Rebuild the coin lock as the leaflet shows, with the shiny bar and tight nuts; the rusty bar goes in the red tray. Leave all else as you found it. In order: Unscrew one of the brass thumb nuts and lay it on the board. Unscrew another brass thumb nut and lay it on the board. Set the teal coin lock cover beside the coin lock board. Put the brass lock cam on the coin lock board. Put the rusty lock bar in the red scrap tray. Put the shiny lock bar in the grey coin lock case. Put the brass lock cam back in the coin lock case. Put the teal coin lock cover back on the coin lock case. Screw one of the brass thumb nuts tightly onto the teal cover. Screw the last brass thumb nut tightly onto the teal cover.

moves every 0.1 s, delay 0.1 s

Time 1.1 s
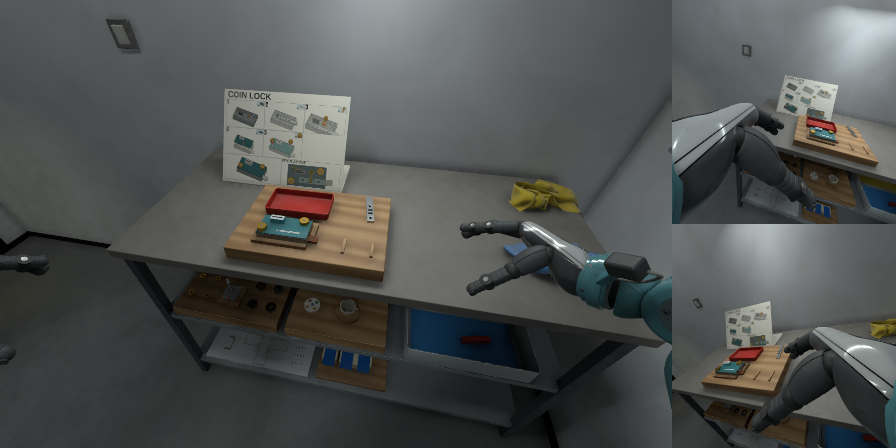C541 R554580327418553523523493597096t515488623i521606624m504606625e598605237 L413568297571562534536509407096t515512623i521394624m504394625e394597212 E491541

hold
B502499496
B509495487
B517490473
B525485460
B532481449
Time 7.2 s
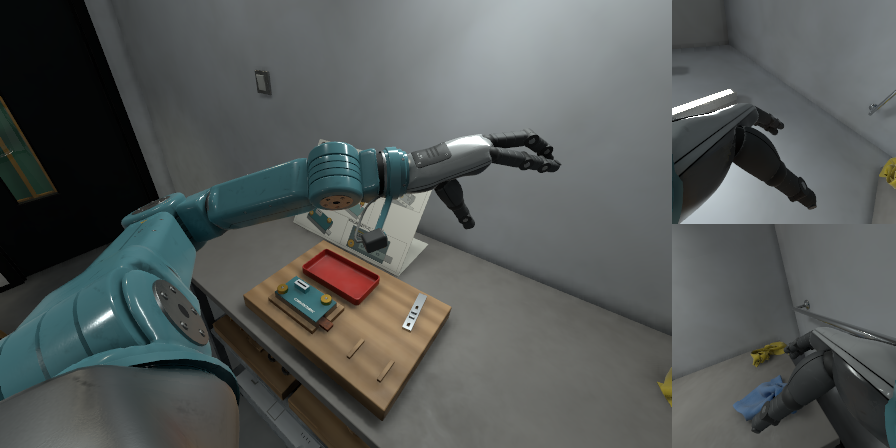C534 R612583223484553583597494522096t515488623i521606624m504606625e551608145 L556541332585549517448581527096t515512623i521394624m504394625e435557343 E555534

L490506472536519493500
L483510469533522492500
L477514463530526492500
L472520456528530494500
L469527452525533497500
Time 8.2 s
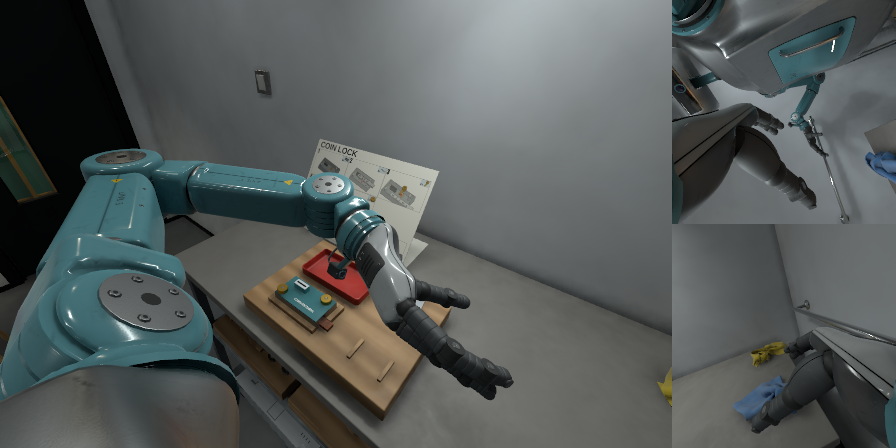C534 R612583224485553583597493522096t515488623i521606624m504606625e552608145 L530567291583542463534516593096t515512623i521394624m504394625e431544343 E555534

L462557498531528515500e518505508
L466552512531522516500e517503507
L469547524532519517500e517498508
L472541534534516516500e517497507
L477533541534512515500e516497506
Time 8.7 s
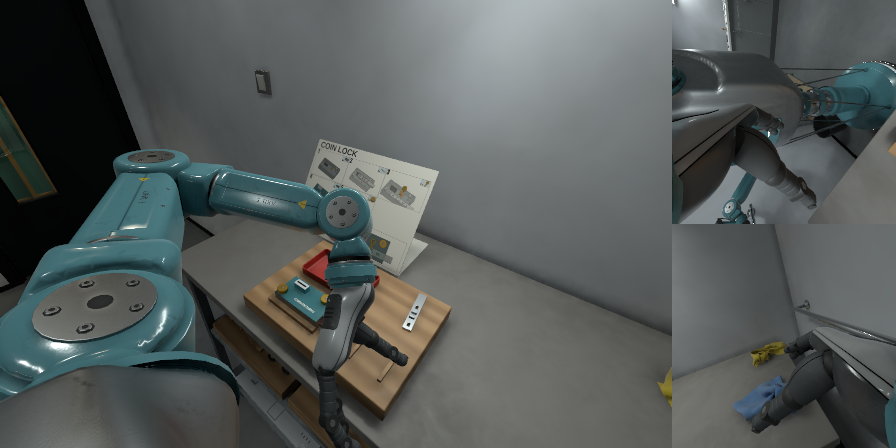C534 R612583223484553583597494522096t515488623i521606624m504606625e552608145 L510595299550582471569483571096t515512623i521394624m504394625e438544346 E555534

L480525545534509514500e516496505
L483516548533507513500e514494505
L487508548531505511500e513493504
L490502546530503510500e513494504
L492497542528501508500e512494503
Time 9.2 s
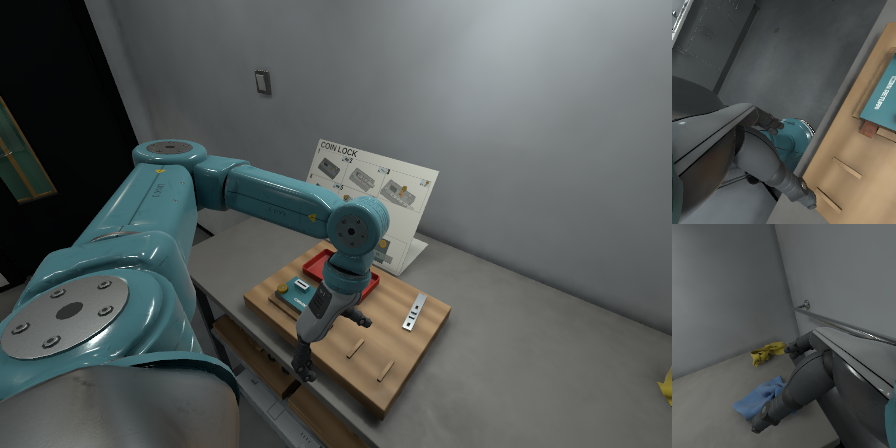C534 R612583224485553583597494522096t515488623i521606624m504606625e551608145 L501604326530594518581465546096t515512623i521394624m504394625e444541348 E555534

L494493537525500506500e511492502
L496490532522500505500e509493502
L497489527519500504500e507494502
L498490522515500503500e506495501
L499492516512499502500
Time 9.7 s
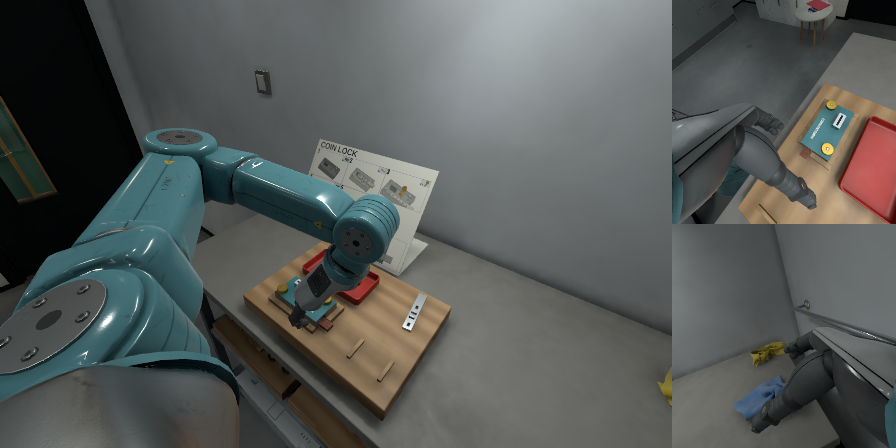C534 R612583223484553583597494522096t515488623i521606624m504606625e551608145 L498598344522583552585458532096t515512623i521394624m504394625e447538349 E555534

L499494510508499501500
L499497505505500501500
L500499502
L500500500500500500500
hold
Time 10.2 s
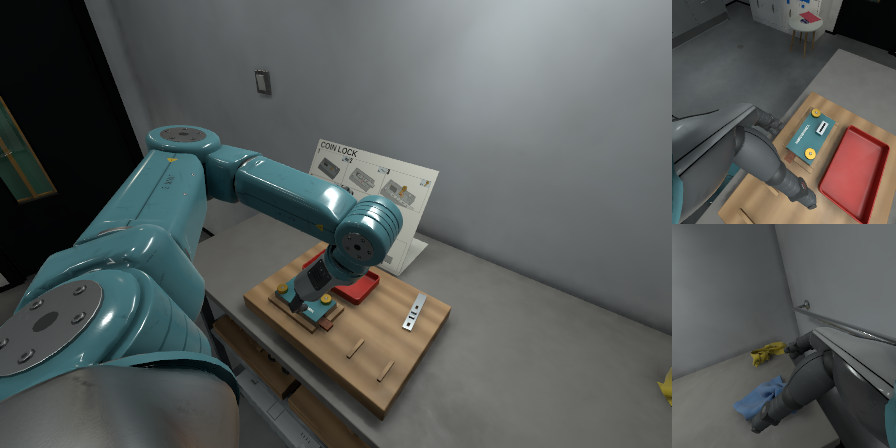C534 R612583224484553583597494522096t515488623i521606624m504606625e551608145 L498597347520579558585457529096t515512623i521394624m504394625e448538349 E555534

hold
hold
hold
Li501500500
Li502500500m501500500
Li502500500m502500500
Lm502500500
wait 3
L500502502499506501500t500499500i501503501m500501500
L499503505497513502500t500494501i501510501m500507500
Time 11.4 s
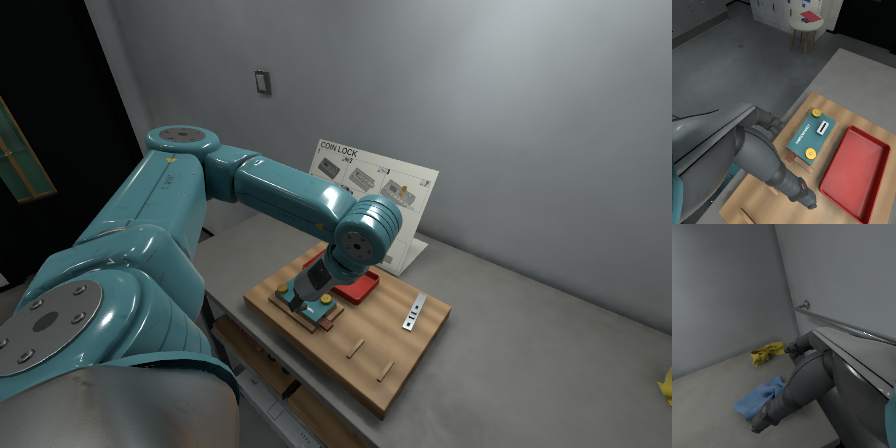C534 R612583224484553583597494522096t515488623i521606624m504606625e551608145 L498597347522579557586457527096t515512623i523395624m506394625e447538349 E555534

L497504507495519503500t500489501i500515501m500512500
L497505509494524503500t500485501i500512500m500512500
L497506510494528504500t500487500i500511500m500512500
L497506510494529505500t500488500i500511500m500512500
L498505509494529506500t500487500i500511500m500512500
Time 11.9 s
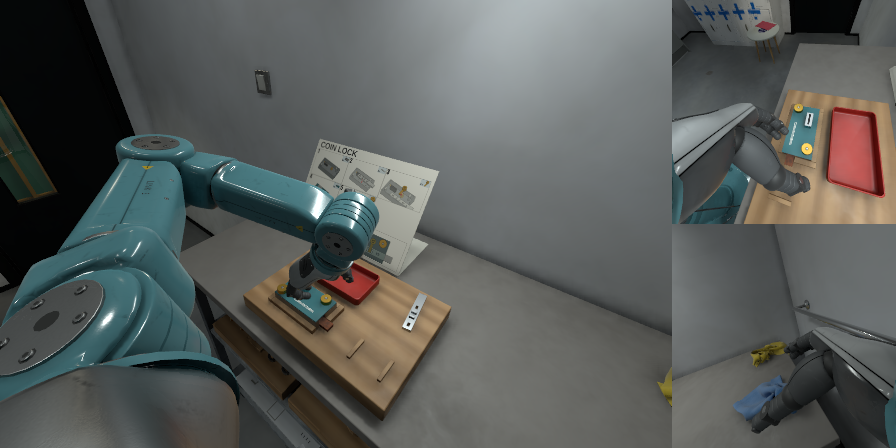C534 R612583224484553583597494522096t515488623i521606624m504606625e552608145 L497600351536586535593464491065t515494624i524415626m506412625e436541346 E555534

L499505509495528507500t500487500i500511500m500512500
L499505509496528507500t500489500i500510500m500512500
L499504508497529507500t500492500i500505500m500505500
L499504507498529508500t500498500i500504500m500505500
L500504506499529508500t500497500m500503500
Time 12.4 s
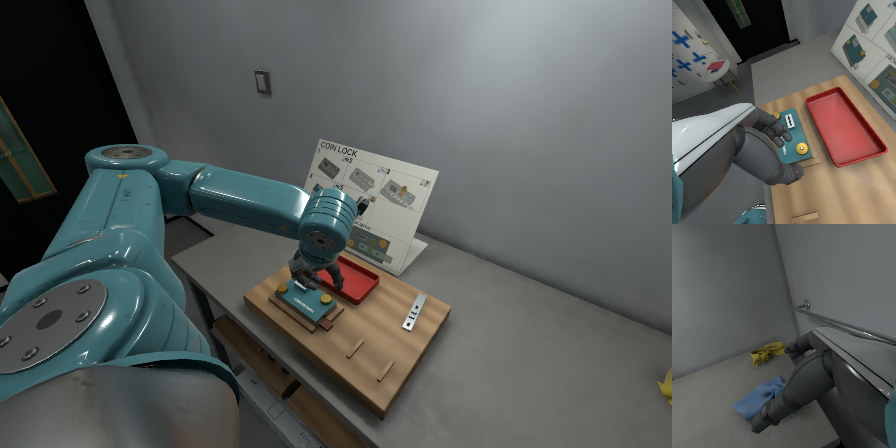C534 R612583224484553583597493522096t515488623i521606624m504606625e552608145 L496603354536593509581474447037t515479624i524428626m506426625e429542342 E555534

L500504506499529508500t501490498i499507499m500506499
L500504506500529508500t500499500i500501500m500502500
L500504506501528508500t500501500i500499500
L501503505502528508500
L501503504502529508500
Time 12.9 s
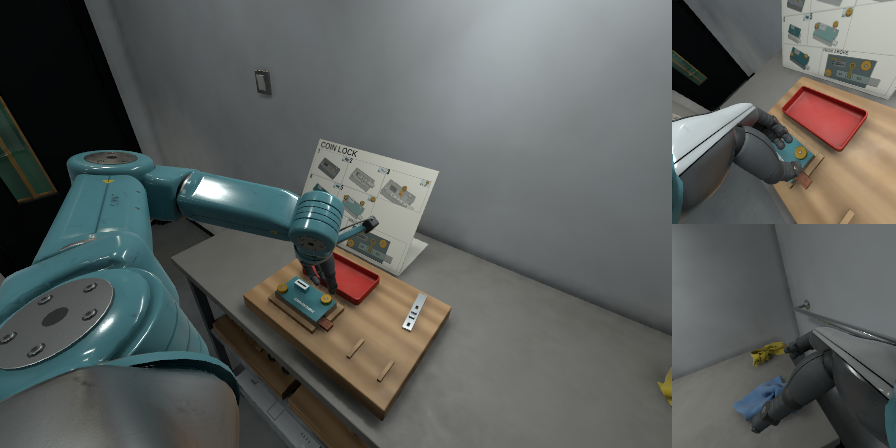C534 R612583224484553583597494522096t515488623i521606624m504606625e551608145 L496605357522597494547484413032t515477624i524430625m506430625e425543340 E555534

L501503504503529507500
L500503504504528507500e488505491
L500503503505528507500e488506490
L501503502506529506500
L501503502506528505500
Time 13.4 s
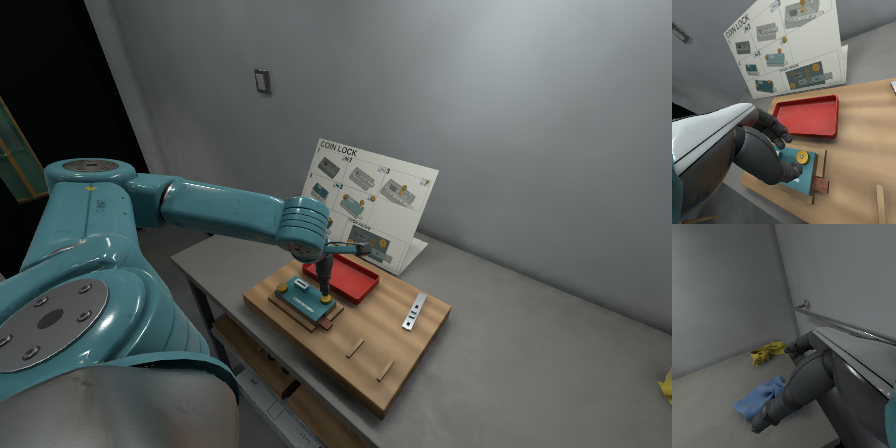C534 R612583223485553583597493522096t515488623i521606624m504606625e552608145 L496606359506600495498495400033t515477624i524429625m506429625e419545335 E555534

L500507501505524504500
L500510501504519503500
L499515501502511502500
L499516501
L500511500
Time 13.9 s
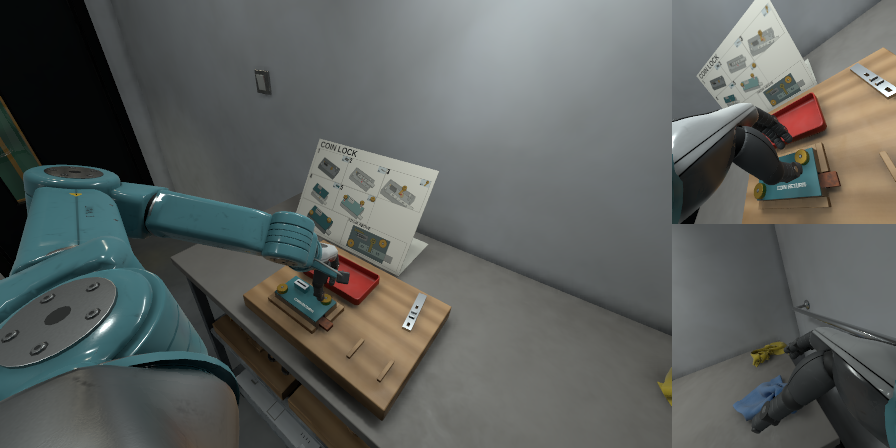C534 R612583223484553583597494522096t515488623i521606624m504606625e552608145 L495612359499600500470500405033t515477624i524429625m506429625e417545333 E555534

hold
hold
hold
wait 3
L501508501
L502514502
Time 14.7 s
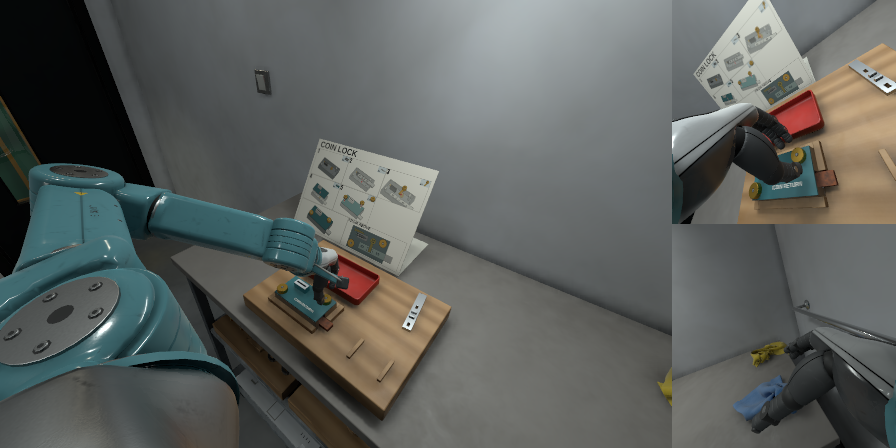C534 R612583224485553583597493522096t515488623i521606624m504606625e552608145 L496614359500600500470500405033t515477624i524429625m506429625e417545334 E555534

L502513502
L501508501
L500505500
L500504500
L500505500
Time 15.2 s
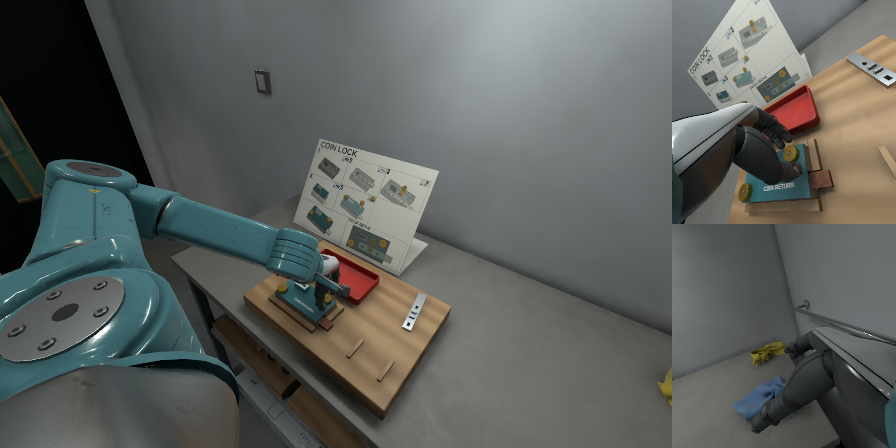C534 R612583223485553583597494522096t515488623i521606624m504606625e552608145 L496619360500600500470500405033t515477624i524429625m506429625e419545335 E555534

L500505500
hold
hold
hold
L499501500t500496501i500505500m500505500
L499498499501499500500
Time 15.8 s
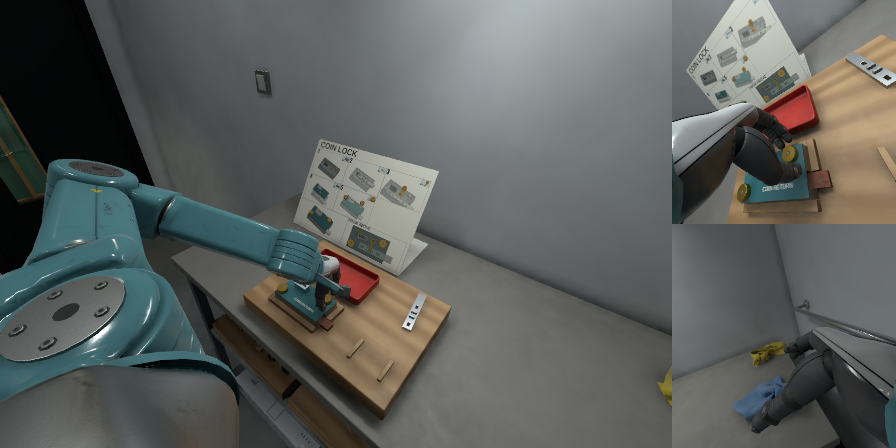C534 R612583224484553584597494522096t515488623i521606624m504606625e552608145 L496619360500600499470499405033t515477624i524429625m506430625e419545336 E555534

L500498499t500496500i500505500m500501500
L500498499501497500500t500494500i500505500m500500499
L500499500500489500500t501493498i500503499m500504498
L501500500500479500500t501492498i500503499m500506499
L501500500500463500500t501492498i499504499m500507499
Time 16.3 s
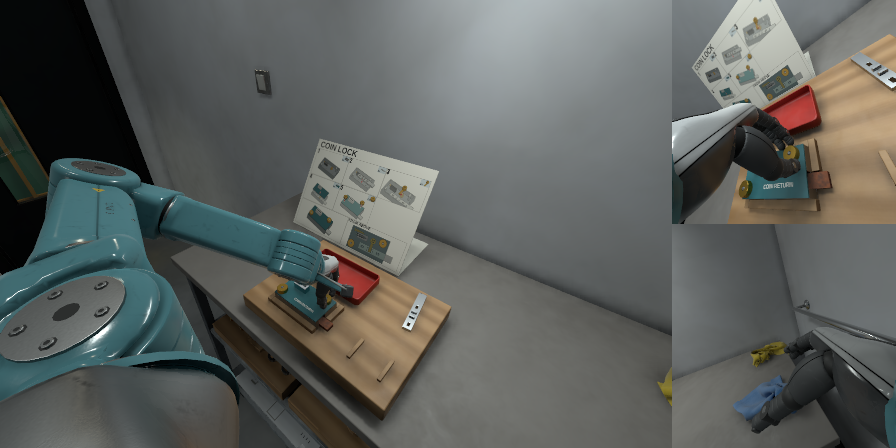C534 R612583223485553583597493522096t515488623i521606624m504606625e552608145 L496618360500600500481500402021t515470624i524436625m506434624e423545338 E555534

L501500501500450500500t501492498i499505499e553494529
L501500501500444500500t501491498i499505499m500505499
L500499501500443501500t502490497i499506498m500506498
L500500500500442501500t502488497m500506498
L501500500500442501500t503486496i499507498m500507497
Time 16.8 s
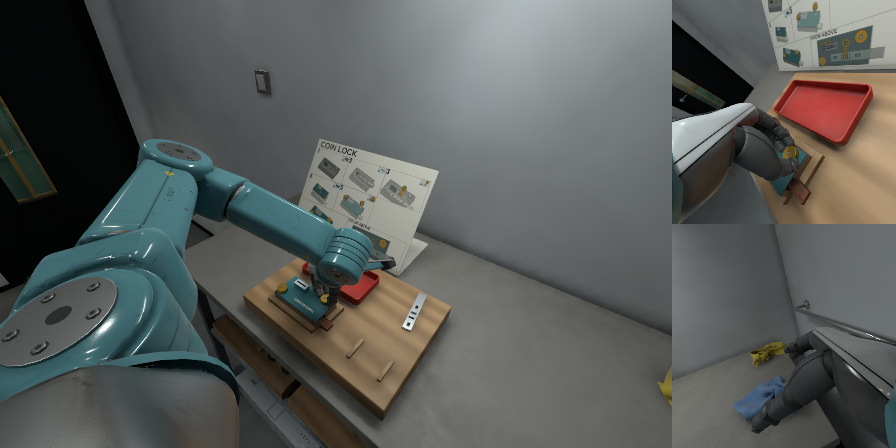C534 R612583223485553583597494522096t515488623i521606624m504606625e552608145 L496618360501600500566499425017t514469624i524437625m506436625e449543349 E555534

L501500500500443501500e529501505
L501500501500443500500t503485496m499508497
L501500501500443500500t503484495i499508497
L500500501500443500500i498509497m499509496e507502501
L500500500500443500500t503483494i498510497m500510496
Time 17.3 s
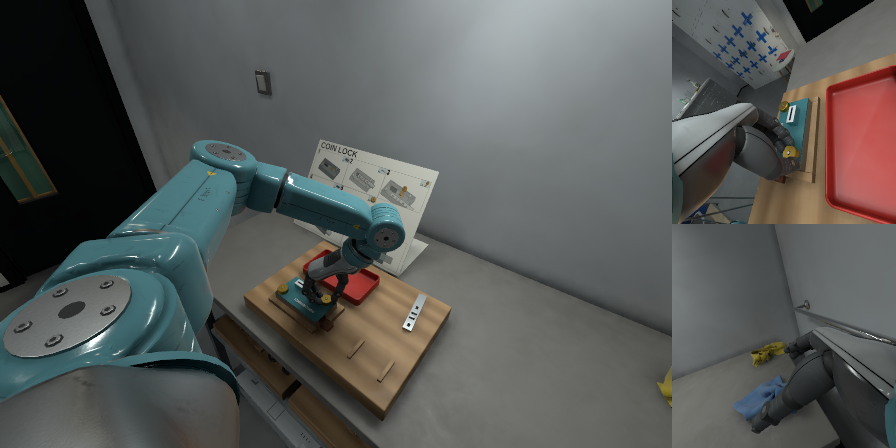C534 R613583224485553583597493522096t515488623i521606624m504606625e551608145 L497619360500600500598500520016t515468624i524437625m506436625e459545351 E555534

L500500500500443500500t503482494
L500500500500443500500t502481494i498511497m500510496
L500500501500443500500t502481493
L500500500500443499500
L500500500500443499500t501486496i498509497m500509497
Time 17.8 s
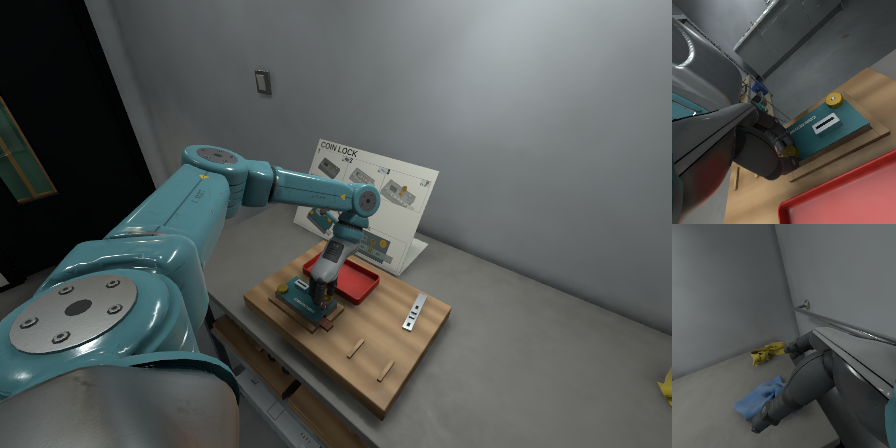C534 R612583224485553583597493522096t515488623i521606624m504606625e552608145 L496618360499600500532500595016t515468624i524437625m506436625e450546350 E555534

L500500500500443500500t501489497i499508498m500507498
L500500500500443500500t501491498i499507498m500506498
L500501500500443499500i499506498
L499501500500443499500t500493498i499504499m500504498
L499501500500443500500
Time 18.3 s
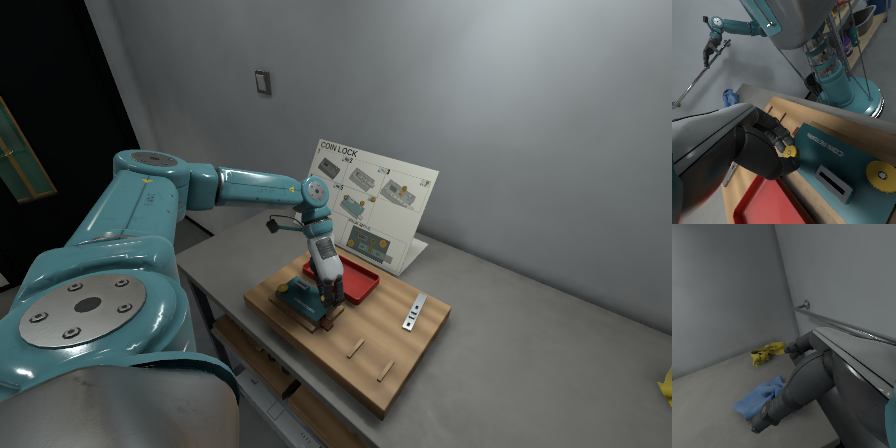C534 R612583224484553583597493522096t515488623i521606624m504606625e552608145 L496618360500600500434500575017t515469624i524438625m506437625e428544341 E555534

Re500500499 L499501500500445500500e461496473
L500501500500453499500t501490497i499505498m499505498
L500501500500461499500t502488497i498507498m499507497e482492484
L500501501500466500500t502486496i498507498m500508497
L500500500500475500500t502483494i498509497m500509496
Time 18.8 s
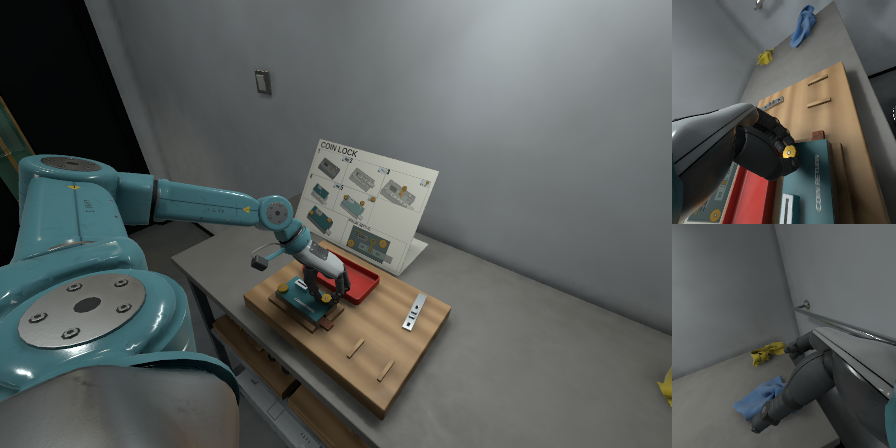C534 R613584224485553584597493522096t515488623i521606624m504606625e551608145 L496619360499600500400499499017t515469624i524437625m506437624e415541331 E555534

L500500500500487499500t502482494i498510497m500509496
Lt501486496i499508498m500508497
Lt501488497i499507498m500506498
Lt501486496m499507497
Lt501491498i499505499m500505498
L500500501500501500500t500497499i500502499m500502499
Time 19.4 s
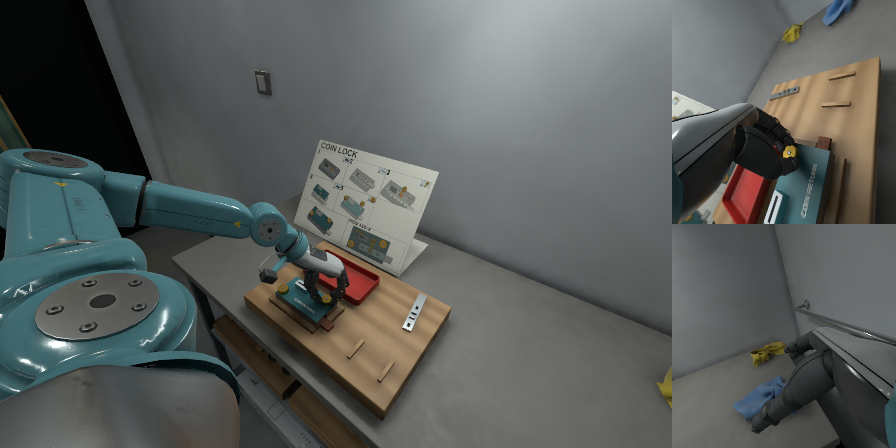C534 R613584224484553583597494522096t515488623i521606624m504606625e551608145 L496619360500600500402500482017t515469624i524437625m506437624e413540330 E555534

L500500501500503500500t500501500i500499500m501500500
L500500501500511500500t500501500i500499500m500499500
L500500501500521501500t500501500i500498500m500498500
L500500500500533501500t500502500i500498500m500497500
L500499500500541500500t500504500i499497500m500496500
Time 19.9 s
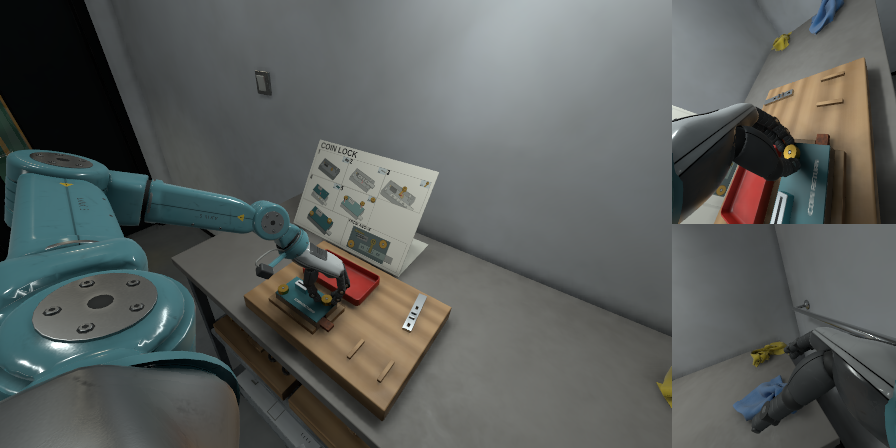C534 R613584224485553583597493522096t515488623i521606624m504606625e551608145 L496619360499600500400499503022t515471624i525434626m507435625e417541333 E555534

L501499500500548499500t500503500i499497500
L501500501500553499500m500499500
L501500501500556500500t500501500
L501500500500557501500
L501500500500557501500t500501500
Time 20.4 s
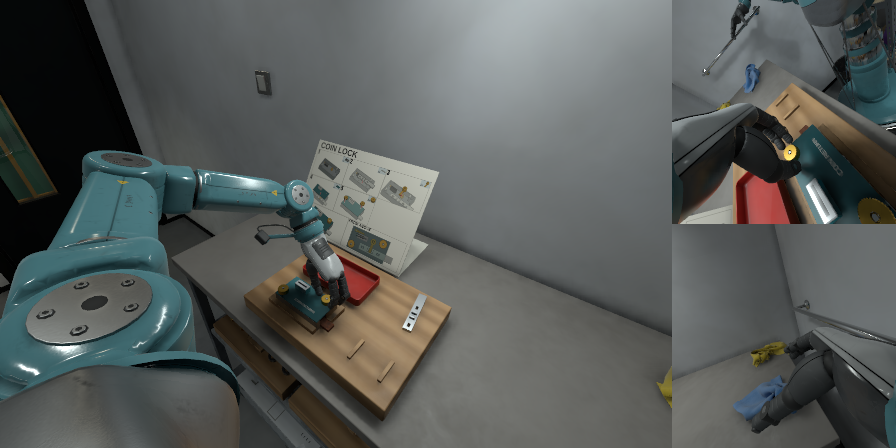C534 R613584224485553583597494522096t515488623i521606624m504606625e551608145 L496618360501600500442500581028t515474624i524431626m507432625e435545345 E555534

L501501500500557501500m500499501
L501501501501558501500
L501501501501558501500
L500500500501557501500
L500500500501557501500
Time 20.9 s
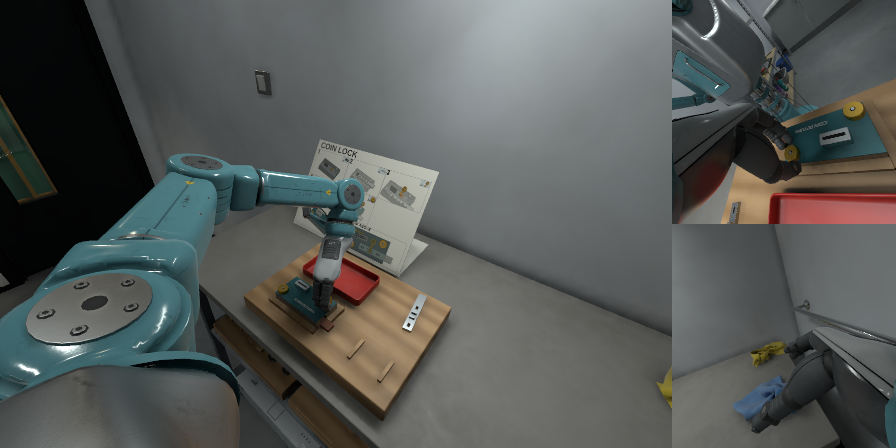C534 R613584224485553583597494522096t515488623i521606624m504606625e551608145 L497618360501600499541501591029t515475624i524431626m507431626e454549350 E555534

L500501500501558500500
L501501500501558500500e509496502
L501501500501557500500
L500500500501556500500
L499500499500556500500
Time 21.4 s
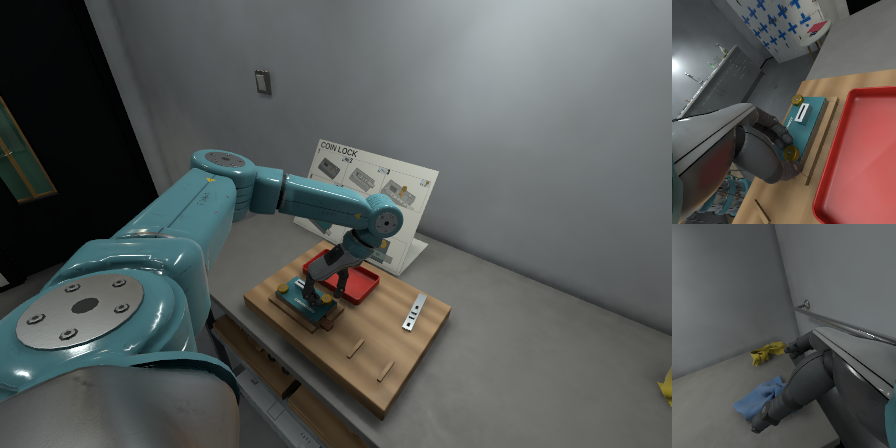C534 R612583224484553583597494522096t515488623i521606624m504606625e551608144 L497618360500600500599500511029t515475624i524431626m507431626e456547351 E555534

L500500499500557500500
L500500499500557500500
L500500499500556500500
L499500499500556500500
L499500500500557500500
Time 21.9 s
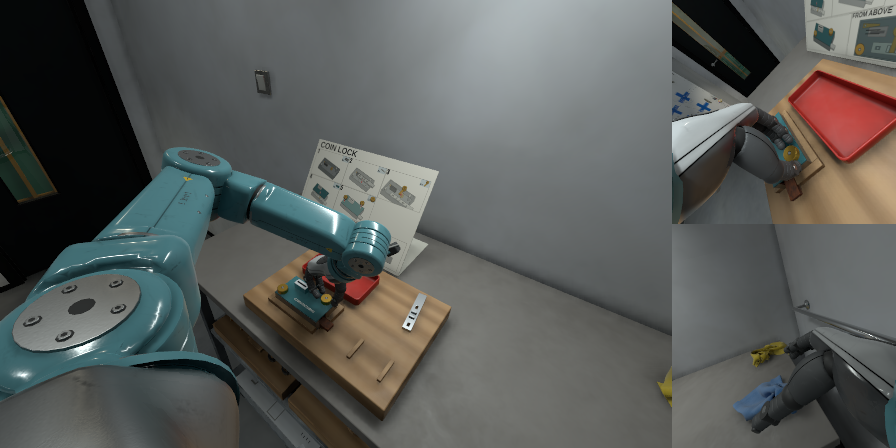C534 R612583224484553583597494522096t515488623i521606624m504606625e551608144 L497618360500600499560500420029t515475624i524431626m507431626e442546347 E555534

L499500500500557500500
L499500500500557499500
L499501500500557499500e447496465
L498501500500557499500
L499501501500544499500e469497475
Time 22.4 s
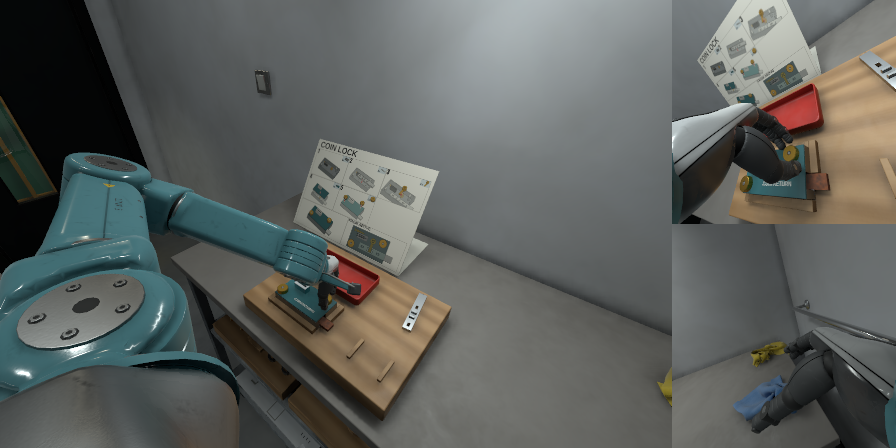C534 R612583223484553583597494522096t515488623i521606624m504606625e552608144 L496618359499600500462499408029t515475624i524431626m507431626e416543333 E555534

L499499503500522498500
hold
hold
hold
hold
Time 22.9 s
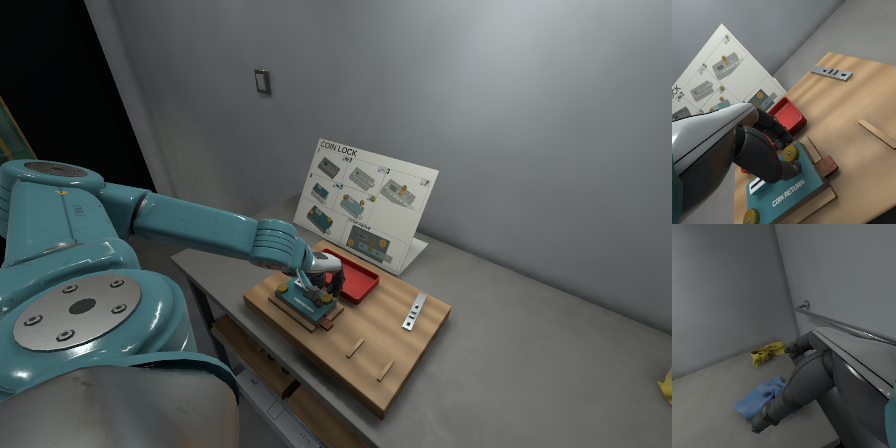C534 R612583223484553583597494522096t515488623i521606624m504606625e552607144 L496618360500600500436500423029t515475624i524431626m507431626e413543330 E555534

hold
hold
L499500500
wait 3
Lt500495500i500506500m500506500
hold
L500500500500499500500
